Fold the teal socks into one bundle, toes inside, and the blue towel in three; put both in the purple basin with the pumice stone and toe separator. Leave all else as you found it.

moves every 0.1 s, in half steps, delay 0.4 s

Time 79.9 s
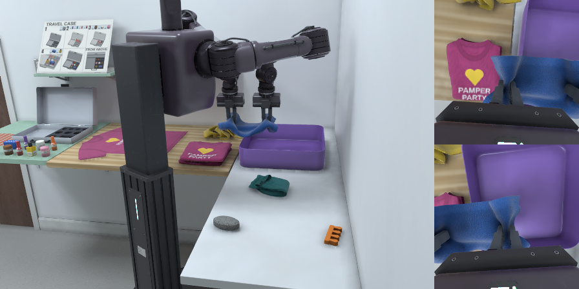C520 R548620657503599515598500478013e577531584 L511620665504599514597499478013e464515701

hold
R512500508 L510500507
R530502520 L528500519
R555504534 L554504535
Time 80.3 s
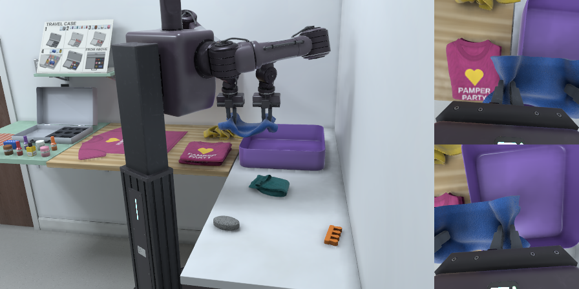C520 R548620657503599515597500477013e577531584 L511620665504599514597499477013e464515701

R574506546 L573506548
R587506556e489498534 L585508556500496500500
R593506558501496498500 L591506559
R593504558 L592506560e547518464
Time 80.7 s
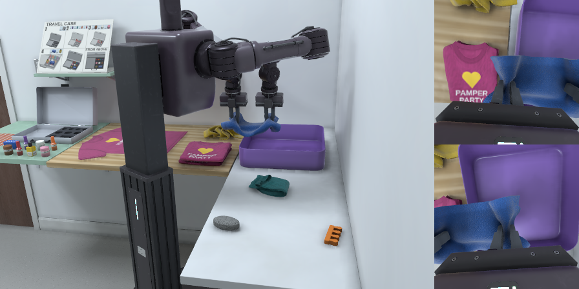C520 R557621662503599514597501477013e577532585 L520621670504599514597500477013e466516700

R589510557 L589510559e553524456
R578522553 L575522555502498501500
R561540548 L560540550
R538560541 L537562543
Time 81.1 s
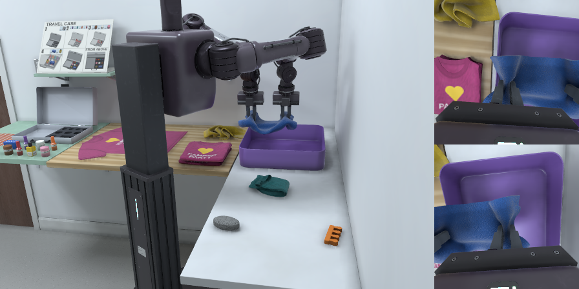C520 R575623674502599514598501478013e574532593 L539623682503599514598500478013e474520694

R516578530 L515580532501498498500e521588488
R505588518 L503588518e513596491
R500586506 L495588509e512586483
R498574499 L493578502e511576478
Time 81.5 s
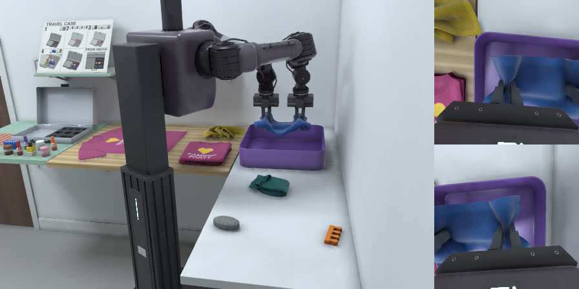C520 R590634686502599514598501478013e568539606 L553634693503599514598500478013e483530687

R499558496 L492562498
R499536497 L492540498
R499520496501498498524 L492522500500498500524
R499508496 L492512500
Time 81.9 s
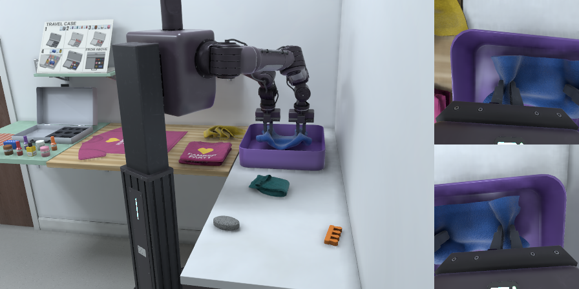C520 R590651688503599514598500478013e561551614 L554651696503599514598500478013e484548685

R502506494500498500540 L489508501499498502540
R511508493500498500540 L482508503501498503540
R519504491500500500540 L474506504502498501540
R520502489497500501529 L468504503500500500540
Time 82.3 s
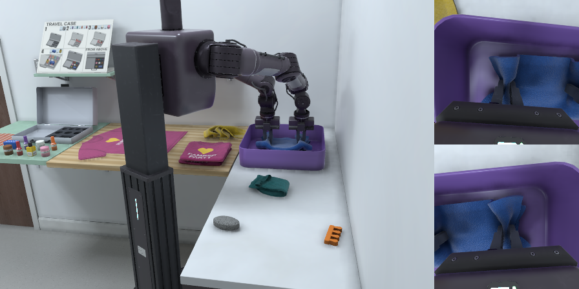C520 R591656688504599515598500478016e559555616 L553656695504599514598499478013e485552683

R519502491 L468502503498500499532
R508502494500500500500 L479502500
R500500494501500498497
R498500493
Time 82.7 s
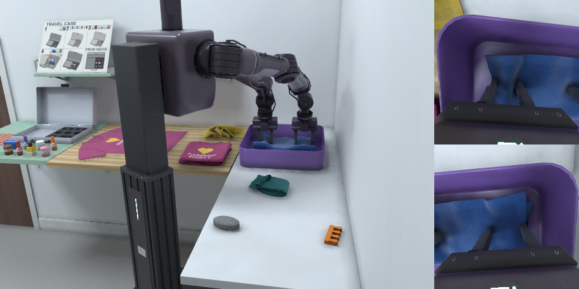C520 R596657687503599515598500479075e557557617 L548656697504599515598500479064e482550688

R498500493500500500496 L496502499
L496502499
R496500492499502497503
hold
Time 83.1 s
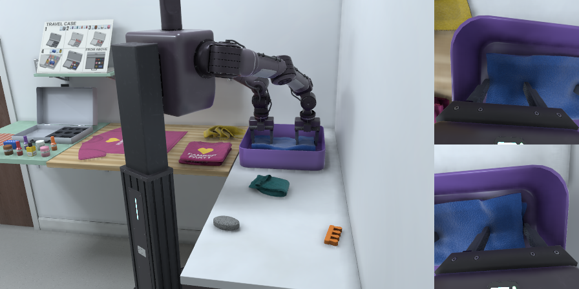C520 R597657687503599515598500479072e556558618 L547656697504599514598499479074e480550691

hold
R494500494500500500500
hold
hold
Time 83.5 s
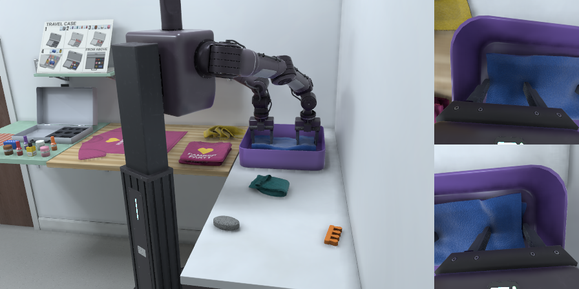C520 R598656687503599515598500479074e556558618 L547656697504599514598499479074e480550691

R494486492 L495486496
R493464487498500499503 L494464492
R491434482 L495434488
R489410476500498500506e547434456 L494408486
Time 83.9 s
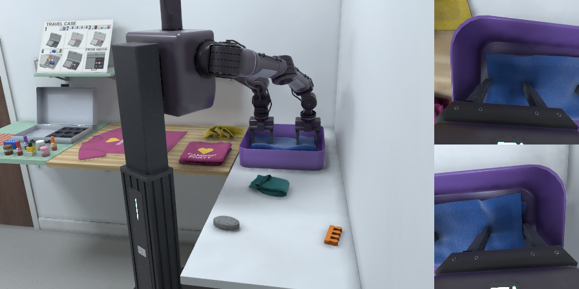C520 R598656687503599515598500479074e556557618 L547657697504599514598499479074e480550691

R480408456498490499500e547430441 L483398486499500502500
R466424435497482497503 L472402489497500503500e477440520
R450450411495472496500e545464409 L453414502493500502500
R439470391494464498503e540478397 L435424514489500503500e441448542
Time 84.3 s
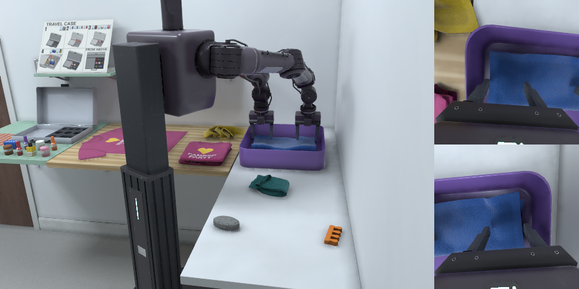C520 R597644684503599515598500479080e566547609 L547643695504599514598499479074e477541694

R433490379492458498500e530484396 L419436519486500504500e428456545
R431494376492456498504e520484401 L416440520486500504500e426454538
R431500372492456498500e511490403 L430454518487500502500e437466527
R431502372492456498503e504494405 L448466513491500501500
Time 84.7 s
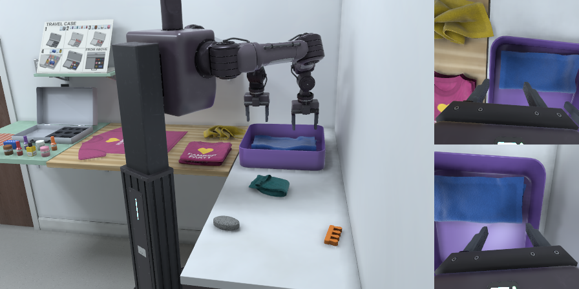C520 R588632665503599513600497499086e576536587 L537624695502600510598500479074e467528702

R435502371492454498500e497498403 L471482506495500503500
R441502373492452500500e490502403 L489492503
R448508369492450500500e481512398
R454512371492448500500e472516393
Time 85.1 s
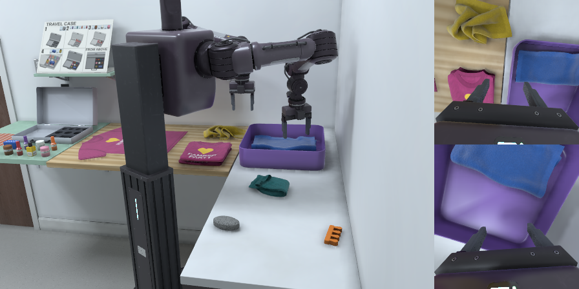C520 R573631638503600509595495532093e579533564 L522613699501600501598500479074e452520709

R449522373494452500500
R438528381494458500500
R429528390494466500500
R428526407496474501500
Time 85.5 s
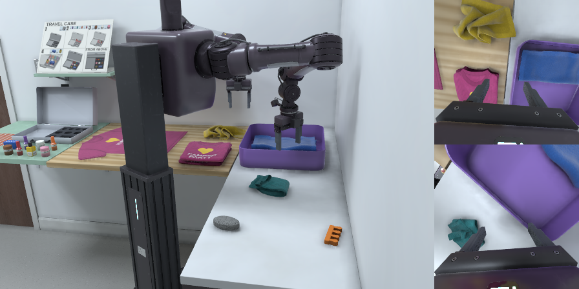C520 R562633609501600504576496565093e574535539 L521613700500600500598500479074e451520709

R443518432497482501500
R462510455498488499500
R482506478498494499500e492496491
hold
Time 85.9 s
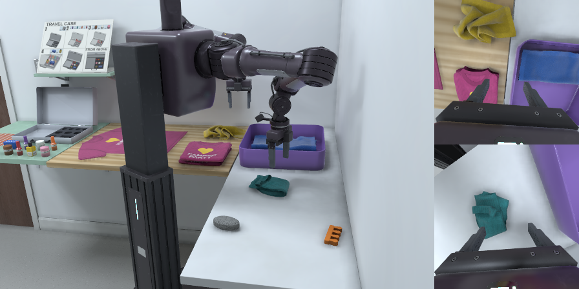C520 R547639585500600501556499583093e561542517 L521613699500600500598500479074e451520709

R497500501
hold
hold
hold
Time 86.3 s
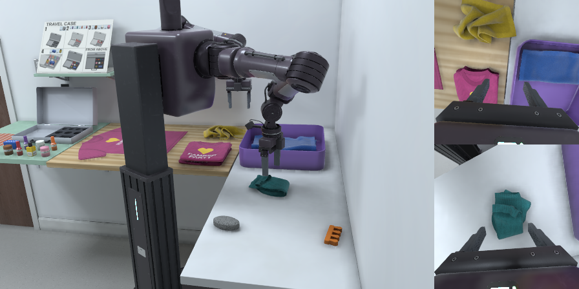C520 R542641579500600500551500586093e557542512 L521613700500600500598500479074e451520709

hold
L496498501
hold
R496498501
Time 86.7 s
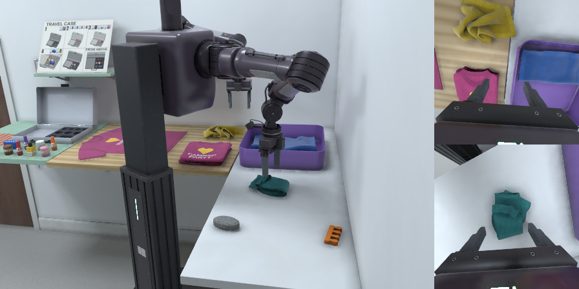C520 R542641579500600500551500586093e557542512 L521613700500600500598500479074e451520709

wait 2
R498514499500500500511
R499530502
R499548504
R500560506
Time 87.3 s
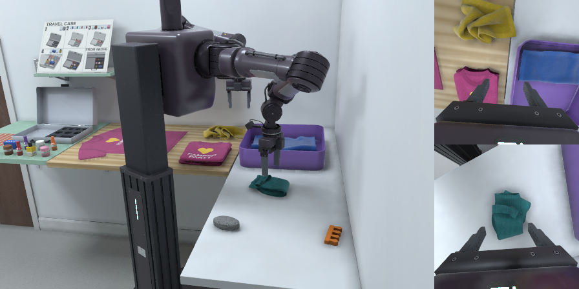C520 R542640579500600500551500586093e557543513 L521612700500600500598500479074e451520709

R498552506
R499536504
R497526501
R496522499501500498460
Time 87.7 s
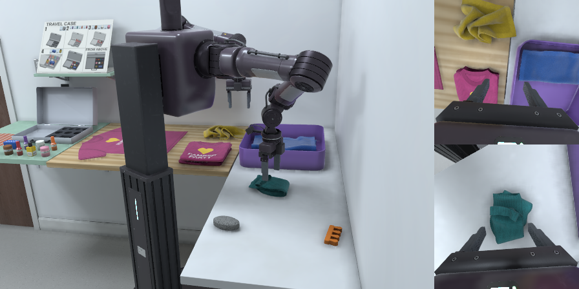C520 R543649580500600500551500586100e562544518 L521612700500600500598500479074e451520709

R498516499501500498460
R498508499500500500460
R498502499
hold
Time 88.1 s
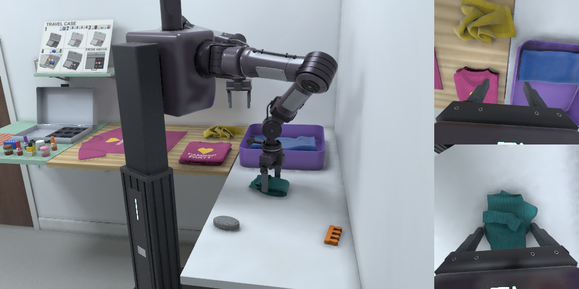C520 R543657581500600500551500586104e565545523 L521612700500600500598500479074e451520710

R498500499500500500460
R498500499500500500490
R496498501500500500490
R497498501500500500490
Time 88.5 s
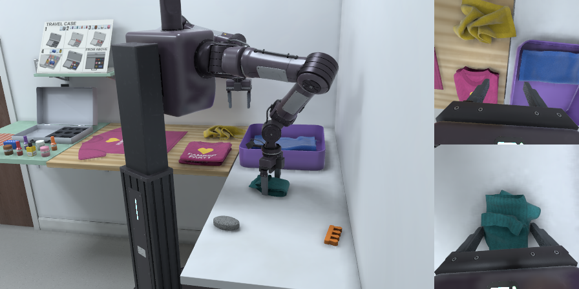C520 R543659581500600500551500586088e566546523 L521612700500600500598500479074e451520709

R498500499500500500490
R498500499501500498490
R498498499501500498490
R498498499500500500490
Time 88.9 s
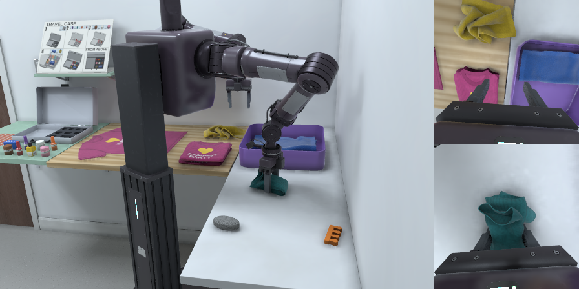C520 R543659581500600500551500586067e566546523 L521612700500600500598500479074e451520709

R498498499500500500490
R498500499500500500490
R498500499500500500490
R497498501500500500490
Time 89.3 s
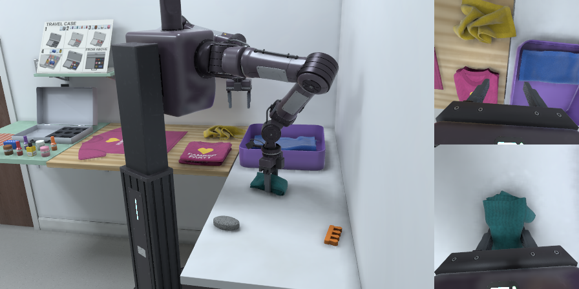C520 R543659581500600500551500586061e566546523 L521612700500600500598500479074e451520709

R497498501500500500490
R498500499500500500490
R498500499500500500490
R496498499
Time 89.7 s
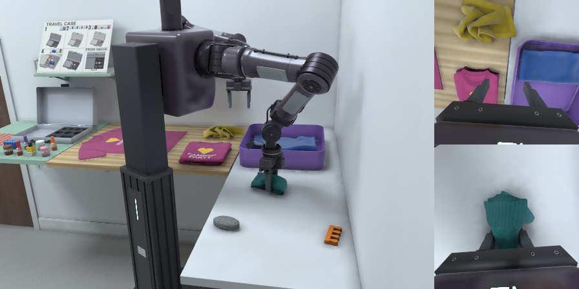C520 R543659581500600500551500586041e566546523 L521612700500600500598500479074e451520709

R498496499
R498488499501500498497
R499470502
R505452510500500500496
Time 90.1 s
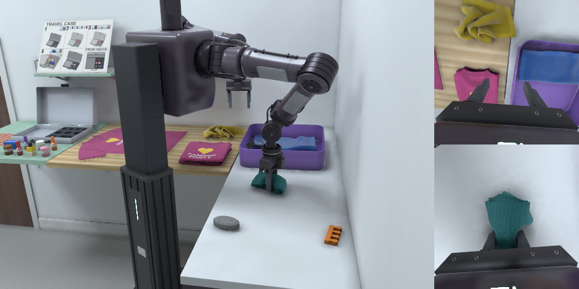C520 R543659581500600500551500586031e566546523 L521612700500600500598500479074e451520709

R518432529500498500500
R532418552500496500492
R546414575500494500500
R550416595500494500490
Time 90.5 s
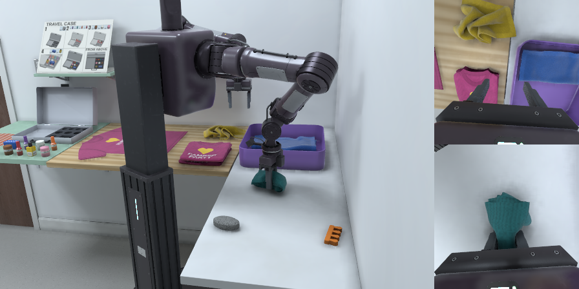C520 R544653582500600500551500586025e564544521 L521612700500600500598500479074e451520710

R541422605498492499500
R518432610498490499492e549472613
R484452612500488500492e540454629
R459472613500484500492e526440646
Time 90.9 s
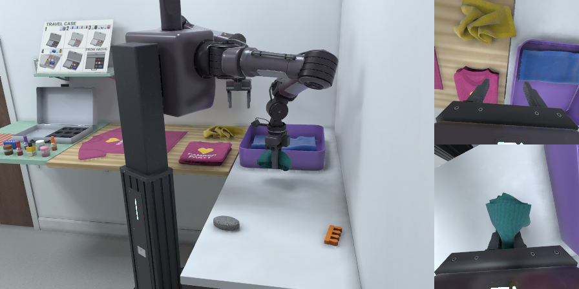C520 R552637594500600501548499588016e570542530 L521612700500600500598500479074e451520709

R450488614500480500500e510452650
R453500617500478500500e491458650
R470514616500480500500e482480633
R490526606503484499500e477506608
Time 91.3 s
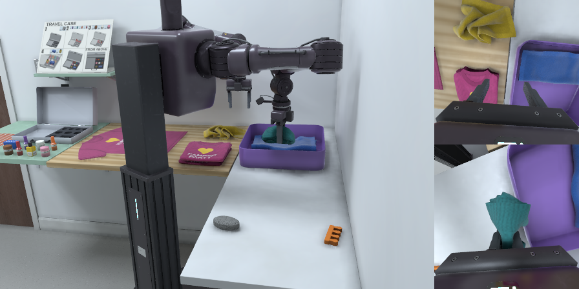C520 R552624622500600500539500592015e579533558 L521613700500600500598500479074e451520710

R496554574502490501500e482530578
R500580540502494501500e488552553
R500598515e495568530
R500600500e493564523
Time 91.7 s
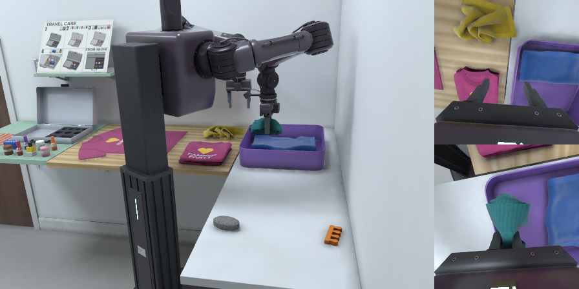C520 R546626645500600499527501596015e575528587 L521612700500600500598500479074e451520710

R499590496
R499570496
R499544496
R499522497500498500540
